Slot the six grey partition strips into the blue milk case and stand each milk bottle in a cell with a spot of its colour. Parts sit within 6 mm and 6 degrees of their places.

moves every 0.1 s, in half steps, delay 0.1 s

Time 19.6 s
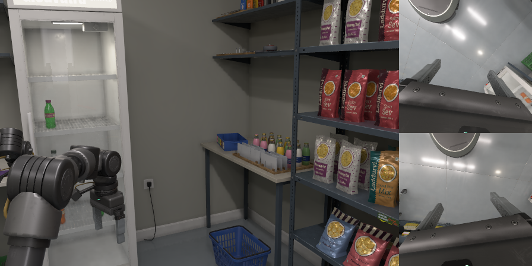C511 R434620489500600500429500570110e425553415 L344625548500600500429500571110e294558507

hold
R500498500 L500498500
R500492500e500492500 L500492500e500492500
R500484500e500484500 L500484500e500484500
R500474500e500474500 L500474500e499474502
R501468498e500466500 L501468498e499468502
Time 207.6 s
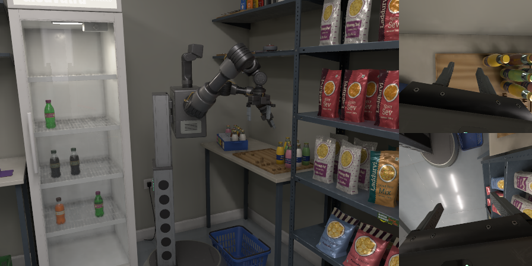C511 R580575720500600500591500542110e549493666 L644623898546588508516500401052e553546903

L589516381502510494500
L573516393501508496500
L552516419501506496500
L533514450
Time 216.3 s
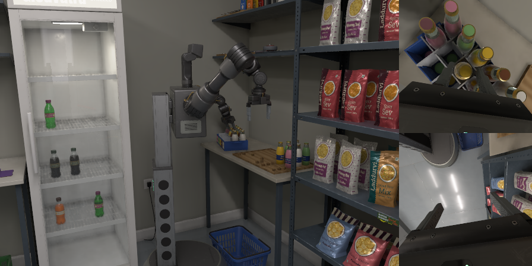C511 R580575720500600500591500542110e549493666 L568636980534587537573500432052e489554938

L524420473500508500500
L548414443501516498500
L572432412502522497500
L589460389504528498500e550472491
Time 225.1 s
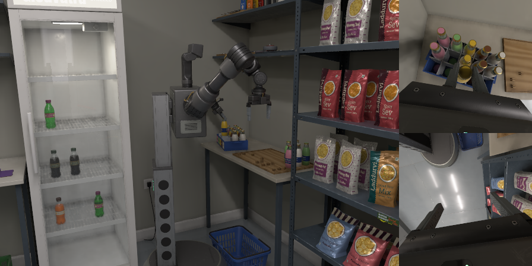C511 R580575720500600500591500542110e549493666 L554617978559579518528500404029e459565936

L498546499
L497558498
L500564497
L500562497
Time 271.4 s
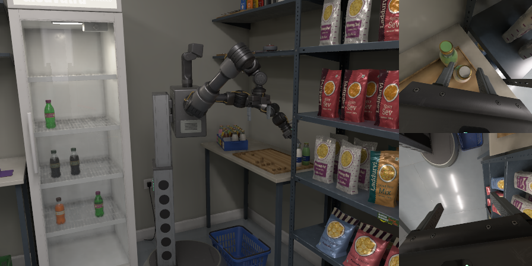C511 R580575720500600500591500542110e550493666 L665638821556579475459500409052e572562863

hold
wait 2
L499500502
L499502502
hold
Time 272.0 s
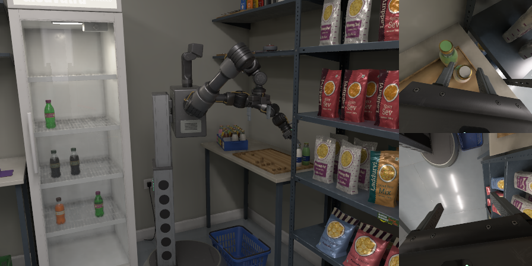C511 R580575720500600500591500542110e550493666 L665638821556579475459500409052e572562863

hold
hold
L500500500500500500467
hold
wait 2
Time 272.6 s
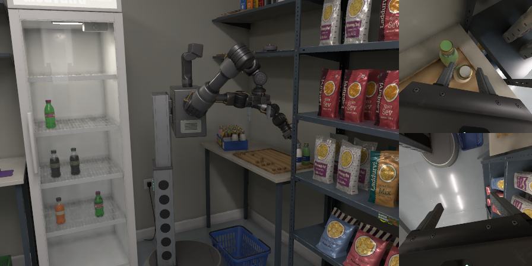C511 R580575720500600500591500542110e550493666 L665638821556579475459500409036e572563863

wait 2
L500498500
L500494500
L500482500
L500464500
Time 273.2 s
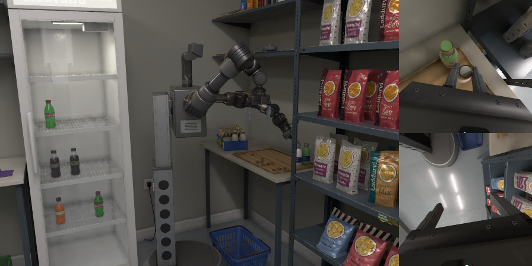C511 R580575720500600500591500542110e550493666 L665638821556579475459500409029e572562863

L495440507
L485422524500498500500
L471416551500494500500
L456424584500490500500
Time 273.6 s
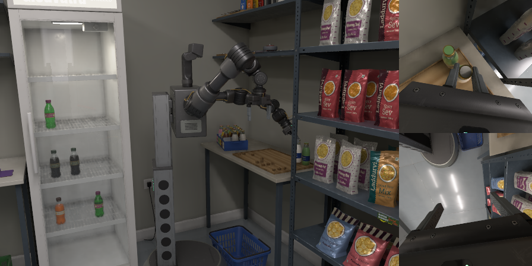C511 R580575720500600500591500542110e550493666 L664627824556579476460500408029e570553870

L439440611500488500500e449444621
L430450627498488499500e436452629
L423456629498486499500
L420458627500486500500
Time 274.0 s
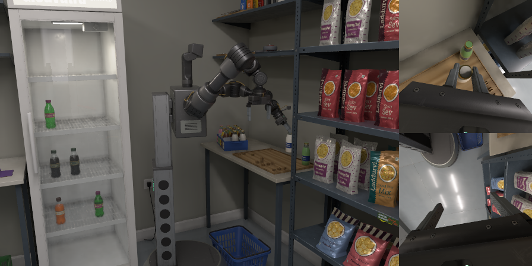C511 R580575720500600500591500542110e550493666 L652616845558579480468500405029e559543894

L418460623500486500500
L416458622500486500500
L412460621500486500500
L410458620500486500500
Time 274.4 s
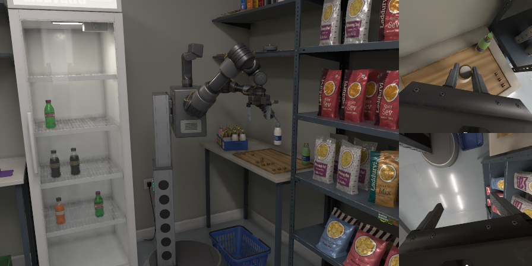C511 R580575720500600500591500542110e550493666 L636608869560579486477500403029e541539914

L407460618500486500500e389482578
L404458616500486500500
L401464612500486500500
L399468612501484498500
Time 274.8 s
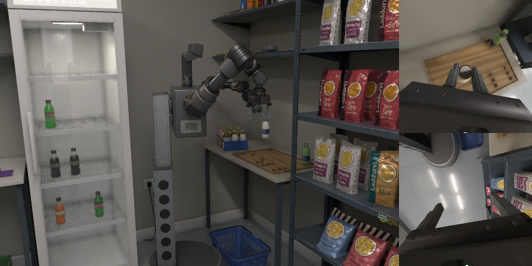C511 R580575720500600500591500542110e550493666 L618600891561579491486500401029e519537928

L397476611500484497500
L394478611498484499500
L391480609500486500500
L387478604500486500500
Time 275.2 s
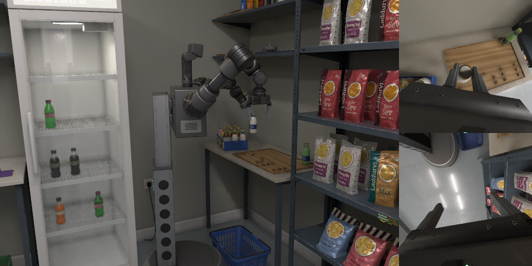C511 R580575720500600500591500542110e550493666 L598596913562579498496500400029e495543937

L387480601500486500500
L384482599500484500500
L383496596501484498500
L386520591501486498500
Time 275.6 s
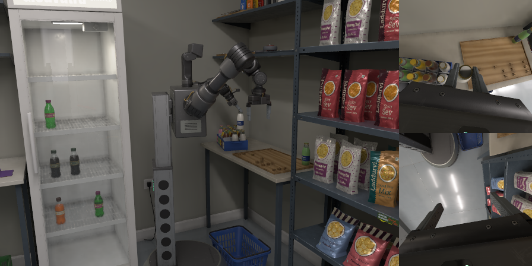C511 R580575720500600500591500542110e550493666 L576592933562579504506500400029e472553939

L402552576500488500500e406570485
L431582552e430560485
L464588526500496500500e453544486
L484572508
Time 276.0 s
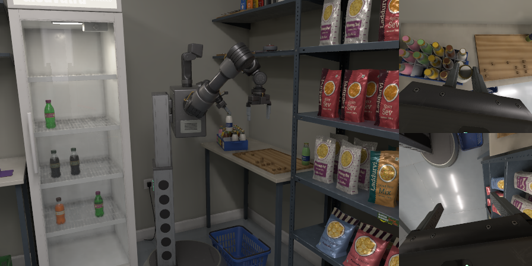C511 R580575720500600500591500542110e550493666 L559604946562578508513500401029e457564936

L494540501
L497516498
hold
L498498499
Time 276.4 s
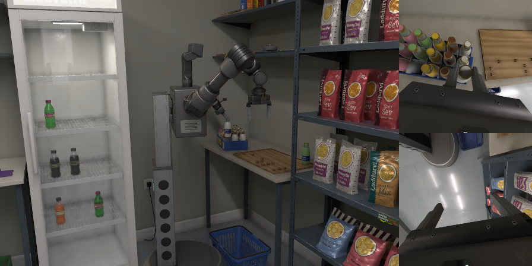C511 R580575720500600500591500542110e550493666 L558612947561578508513500401029e456566935

hold
hold
L501504498
L500514497
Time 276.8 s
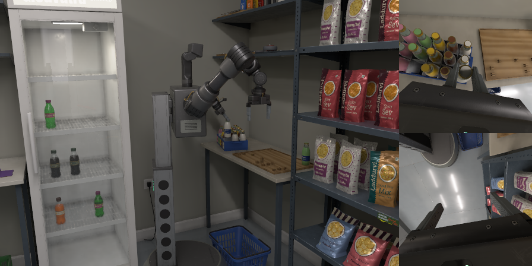C511 R580575720500600500591500542110e550493666 L558612947561578508513500401029e456565935

L498526499
L498534499
L500540500
L498544499
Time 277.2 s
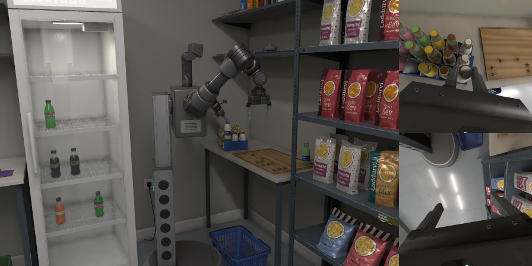C511 R580575720500600500591500542110e550493666 L558618947562578508513500401029e455566935

L498554499e498506499
L498564499e503508500
L497566500e504502501
L498556499e508490503
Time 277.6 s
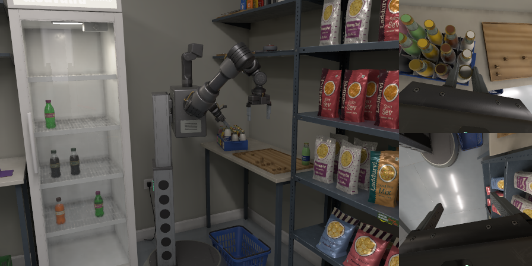C511 R580575720500600500591500542110e550493666 L559630947562578508513500401029e455567935

L498540499e509484504
L500524497e509486504
L498508499
hold
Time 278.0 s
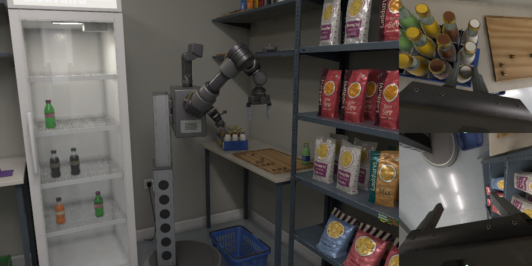C511 R580575720500600500591500542110e550493666 L559638947561578508513500401029e456564936

hold
hold
L498500499500500500523
hold
hold
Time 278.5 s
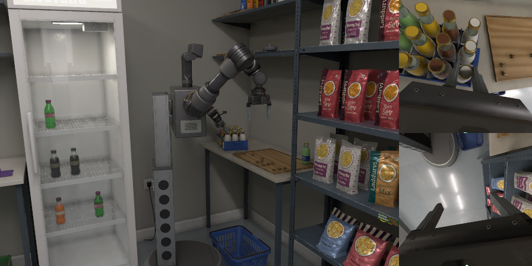C511 R580575720500600500591500542110e550493666 L558638947562578508513500401029e456564936

hold
hold
hold
L500494500
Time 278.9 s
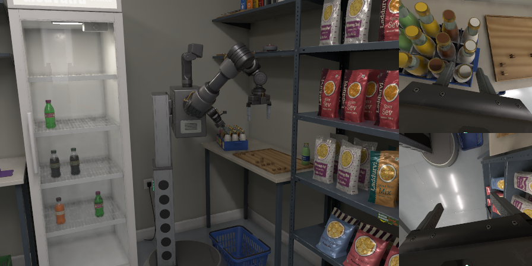C511 R580575720500600500591500542110e550493666 L558638947562578508513500401052e456564936

L500478500
L509452494
L529424484
L557414464500502497500
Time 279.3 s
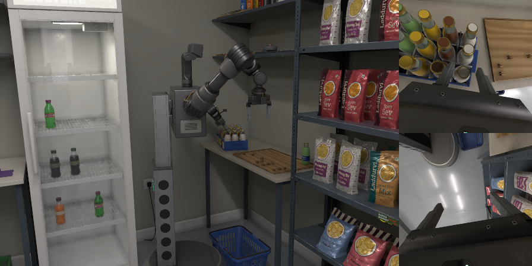C511 R580575720500600500591500542110e550493666 L560629946562578508513500401052e457563936

L592430443501506496500
L616456426501508496500
L626480415501508496500
L627492411499506494500e636448501
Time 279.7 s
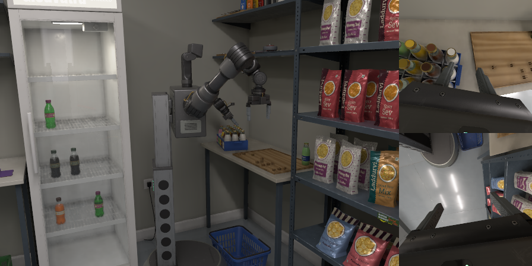C511 R580575720500600500591500542110e550493666 L581619932564576506509500400052e476555939

L622498410500506493500e636452491
L621496409500508493500
L619498405500508493500
L619498401500508493500
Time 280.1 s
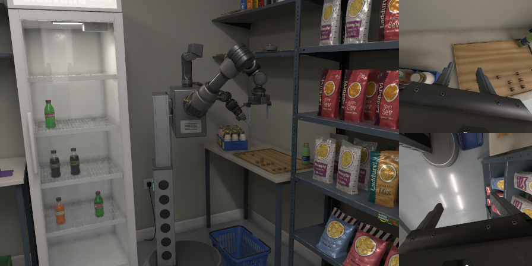C511 R580575720500600500591500542110e550493666 L604619914568574503504500400052e503547935

L618500399500506493500
L613498399500506493500e626486442
L611498395500508493500
L608498393500508493500
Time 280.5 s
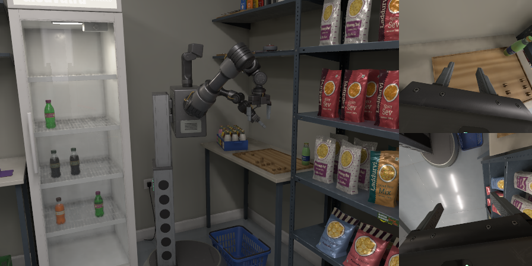C511 R580575720500600500591500542110e550493666 L627619894571571499499500400052e528545924

L607498390500508493500
L606498389500506493500
L603504389500508493500e599512406
L601508385500508493500e593514397
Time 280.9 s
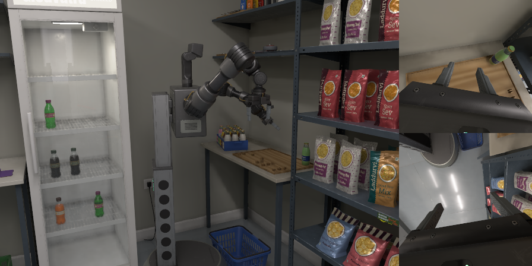C511 R580575720500600500591500542110e550493666 L648619872574568496494500400052e549547908

L596514384500508493500
L593516382500506493500
L590518383500506493500
L586516385500506493500
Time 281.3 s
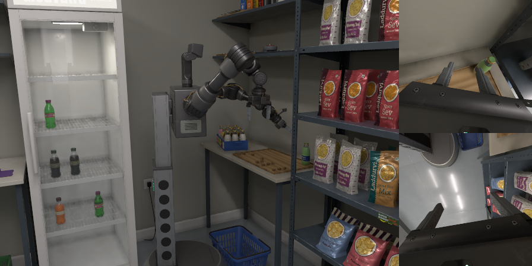C511 R580575720500600500591500542110e550493666 L667622849576564492489500401052e564553885

L580516390500506493500
L565514409501506496500
L545514436501504496500
L527508465
